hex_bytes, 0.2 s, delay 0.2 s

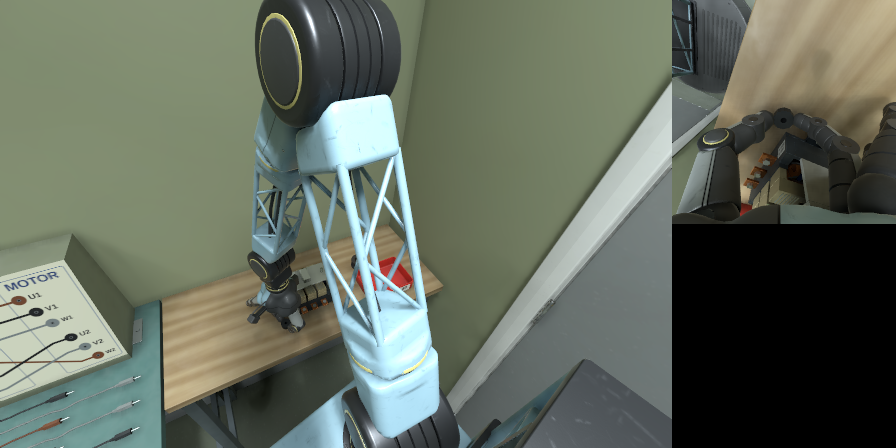R -148 774 447, 0 100 0, -78 0 63, 25, tips 0 -26 176, 30 124 157, 0 23 178, -30 125 157. Camera 1648, 0 66 75, 100 0 0

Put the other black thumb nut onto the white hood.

7F98087E1800800800F5F8008127F48007C382C8007EC7EE8007BF82C
